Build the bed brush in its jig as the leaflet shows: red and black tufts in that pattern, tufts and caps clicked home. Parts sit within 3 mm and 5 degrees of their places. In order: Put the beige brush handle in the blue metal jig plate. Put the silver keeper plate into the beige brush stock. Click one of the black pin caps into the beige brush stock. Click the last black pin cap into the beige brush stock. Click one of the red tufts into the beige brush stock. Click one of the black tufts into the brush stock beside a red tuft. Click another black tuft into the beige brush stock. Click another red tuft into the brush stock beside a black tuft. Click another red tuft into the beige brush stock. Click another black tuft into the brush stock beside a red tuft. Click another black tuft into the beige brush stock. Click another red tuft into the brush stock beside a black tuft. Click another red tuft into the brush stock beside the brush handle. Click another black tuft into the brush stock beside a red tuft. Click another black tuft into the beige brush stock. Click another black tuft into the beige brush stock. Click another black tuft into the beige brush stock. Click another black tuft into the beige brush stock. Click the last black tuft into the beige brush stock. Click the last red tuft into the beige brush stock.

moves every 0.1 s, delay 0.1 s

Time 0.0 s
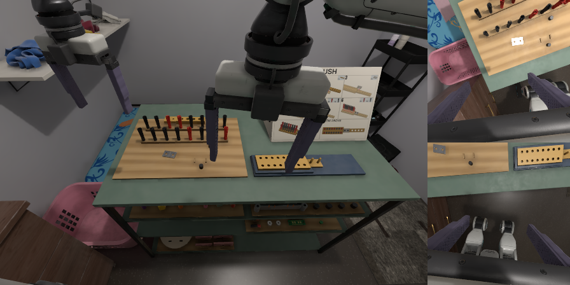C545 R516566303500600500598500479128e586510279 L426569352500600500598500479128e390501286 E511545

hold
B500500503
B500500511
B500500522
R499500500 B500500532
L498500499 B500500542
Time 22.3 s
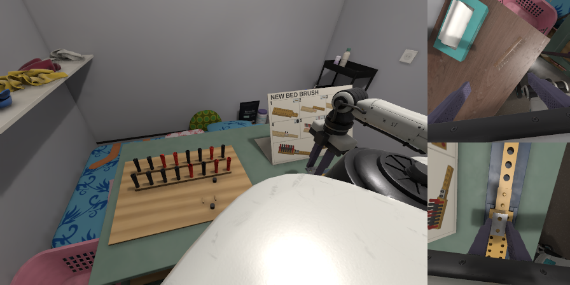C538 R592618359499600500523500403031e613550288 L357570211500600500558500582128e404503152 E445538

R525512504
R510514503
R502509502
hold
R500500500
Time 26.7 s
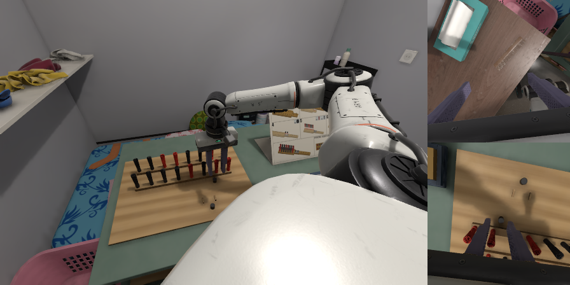C538 R501624362501600499403501474037e572539344 L357570211500600500558500581128e404503152 E445538

hold
hold
hold
R500512501
R500523501
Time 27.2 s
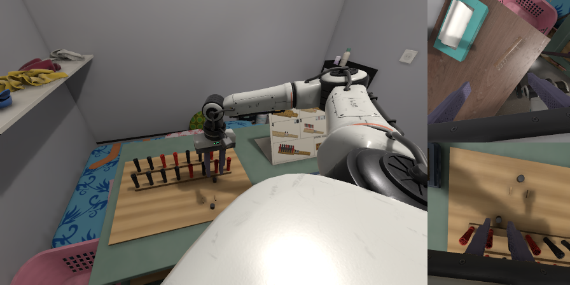C538 R500625363500600500403500476037e570539345 L357570211500600500558500581128e404503152 E445538

R500523500
R500516500
R500509500
R500505500
hold
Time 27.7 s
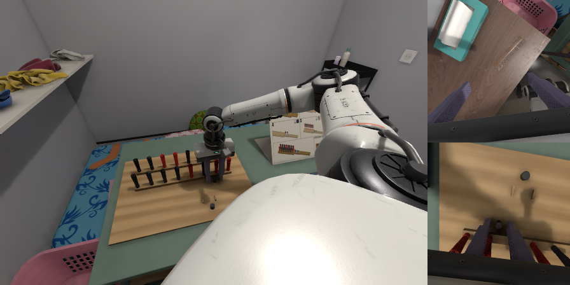C538 R500635363500600499403500476037e568540346 L357570211500600500558500582128e404503152 E445538

hold
R500500500
hold
R500500500500500500463
hold
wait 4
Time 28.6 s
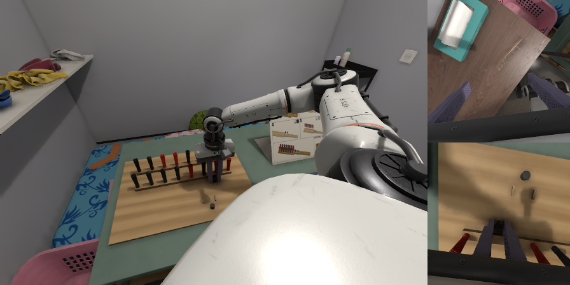C538 R500635363500600500403500476015e568540346 L357570211500600500558500582128e404503152 E445538

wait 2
R501499500
R503492500500499500500
R509484500500496500500
R526481500500489500500
R543482500500482500500
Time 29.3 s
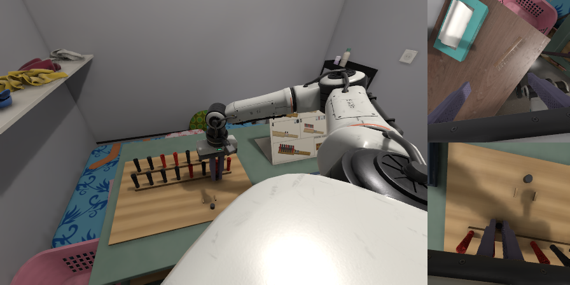C538 R503630363500600500404500471015e571540345 L357570211500600500558500581128e404503152 E445538

R555485499500477500500e550513465
R560488499500474499500e550517459
R562490499499473499500e544516456
R563491500499473499500e537514455
R563492500500473499500
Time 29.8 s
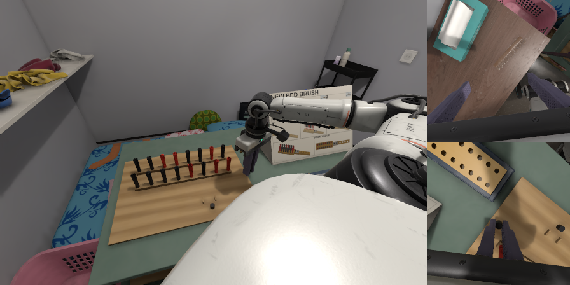C538 R535623362499600500428500431015e596547325 L357570211500600500558500582128e404503152 E445538

R563492500500473499500
R564493500500472499500e521503458
R563494500500472499500e516502462
R563495500500473499500e513496466
R563496500500473499500e510495470
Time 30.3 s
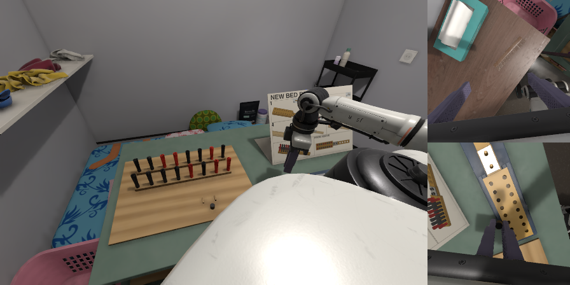C538 R570619362499600500472500404015e610550300 L357570211500600500558500581128e404503152 E445538

R562498500500473499500e507495476
R559500500500474499500e505496480
R550504500500477499500e503497487
R538508500500482499500e501501494
R522512501500490499500e500503498
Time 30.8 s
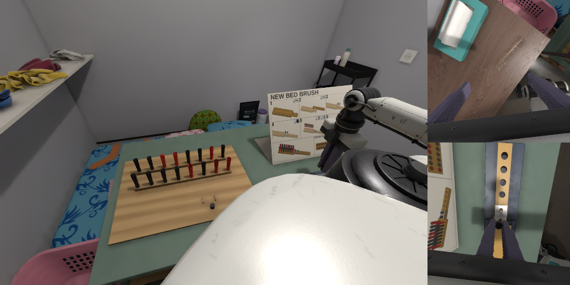C538 R601619361499600500518500402015e613548288 L357570211500600500558500582128e404503152 E445538

R509513501
R502508500501499499500
hold
hold
hold
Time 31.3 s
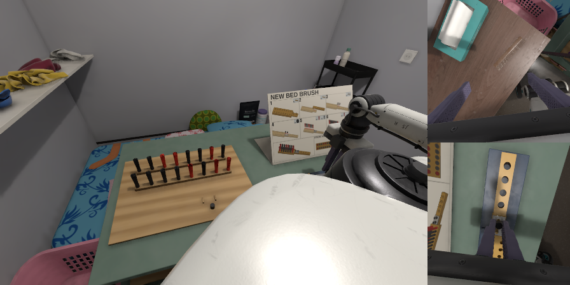C538 R605623361500600501524501403015e614549287 L357570211500600500558500582128e404503152 E445538

R500504500
R500507501
R499507501
R500507500
R500508500
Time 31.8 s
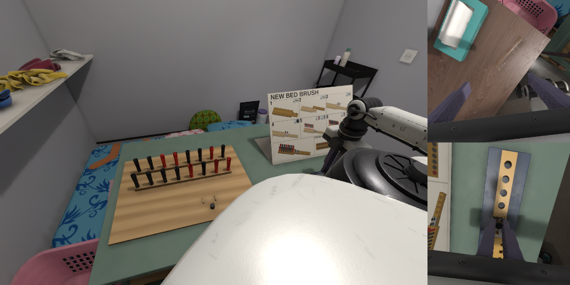C538 R605626362500600500524500403015e613549287 L357570211500600500558500581128e404503152 E445538

R500508500
R500507500
R500508500
hold
hold
R500504500
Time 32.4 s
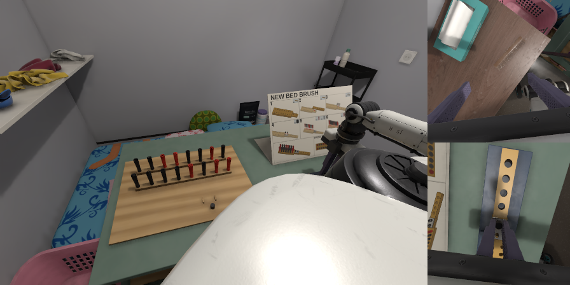C538 R605628362501600501524501403015e614550288 L357570211500600500558500581128e404503152 E445538

R500501500
R500500500
hold
hold
R500500500500500500514
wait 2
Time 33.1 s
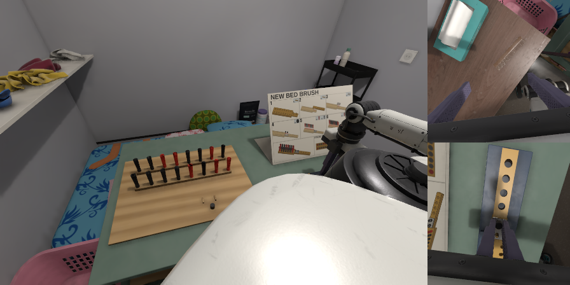C538 R605628362500600501524500403015e613550287 L357570211500600500558500582128e404503152 E445538

hold
hold
hold
R499495500e500501499
R498487499e500500500
R487482496499497500500
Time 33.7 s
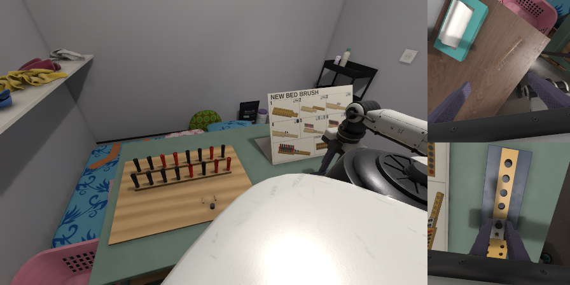C538 R605627362500600501524501403029e613550287 L357570211500600500558500581128e404503152 E445538

R470483492499494500500
R454487489500492500500
R444491485500490501500e500498502
R439494484500488501500e498502509
R437497484500488500500e496503517
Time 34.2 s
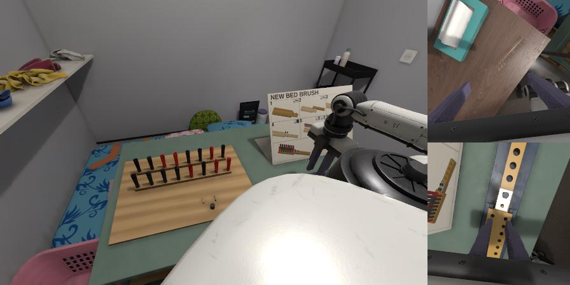C538 R589620358501600500533500406029e614547287 L357570211500600500558500582128e404503152 E445538

R436499483499488500500e494502525
R436500483499488501500e491500532
R436500484499488501500e488499538
R436501484499488501500e483499544
R436501484500488501500
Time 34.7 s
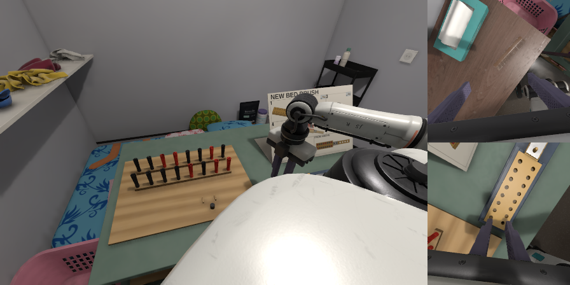C538 R551618348501600500556500417029e610547302 L357570211500600500558500582128e404503152 E445538

R436501484500488501500
R436502483499488501500
R436504483499488501500
R441506485500489501500
R449507487500491501500
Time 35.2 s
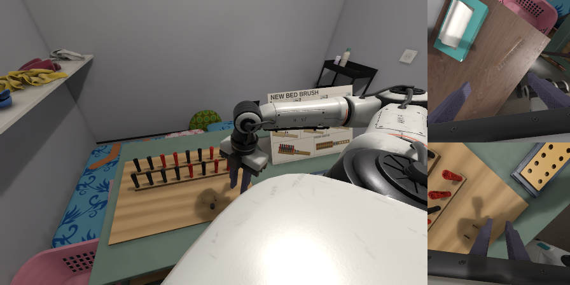C538 R516619339501600500574499432029e589542332 L357570211500600500558500582128e404503152 E445538

R462509491499493501500
R478512495499496501500
R490511498500498502500
hold
R499501500
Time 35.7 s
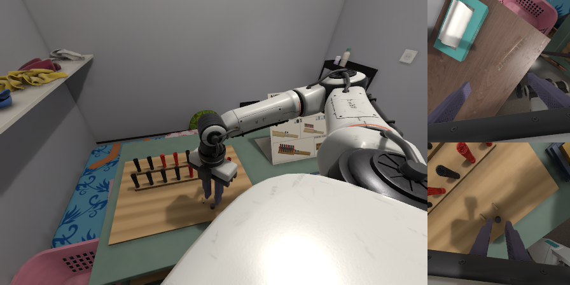C538 R498625335501600500581500441029e570540345 L357570211500600500558500581128e404503152 E445538

hold
hold
R500512500
R500523499
R499522499
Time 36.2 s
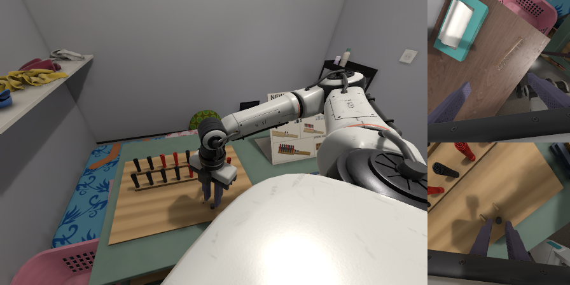C538 R498629334500600500581500441029e570540345 L357570211500600500558500582128e404503152 E445538

R499515500500500500500
R500509500
R500505500
hold
R500501500
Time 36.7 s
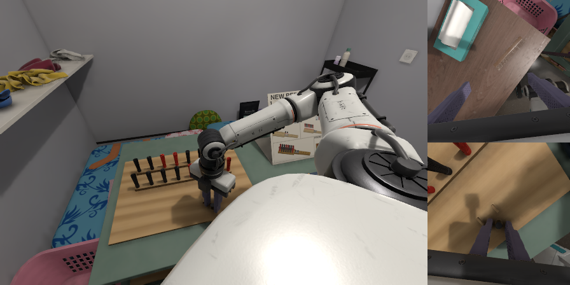C538 R498635334500600500581500441029e567541346 L357570211500600500558500582128e404503152 E445538

hold
hold
R500500500500500500471
hold
hold
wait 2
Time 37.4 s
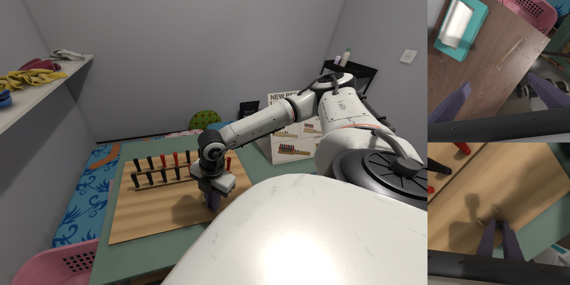C538 R498635334500600500581500441015e567542346 L357570211500600500558500582128e404503152 E445538

hold
R500498501
R503492501
R508486502500502500500
R524483506500505500500
R541483511500508500500
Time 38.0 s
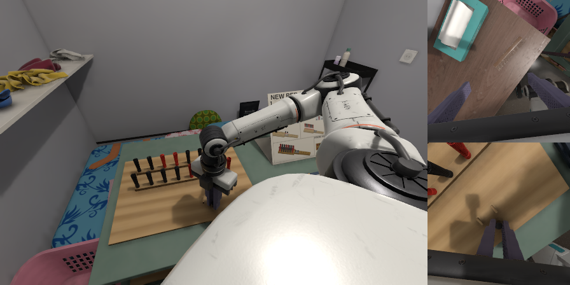C538 R500632335500600500580500440015e571541345 L357570211500600500558500581128e404503152 E445538

R552486514500510500500e557506459
R558488515500512499500e556511451
R560490515500512499500e548510447
R560492515500512499500e540508446
R561492516500512499500
